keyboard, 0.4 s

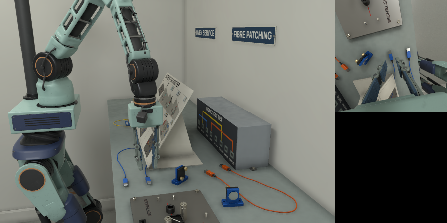R -68 396 856, 1 100 0, -97 1 -23, 32. Base. Camera 460, 0 27 96, 100 1 0

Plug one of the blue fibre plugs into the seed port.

> f34 w1
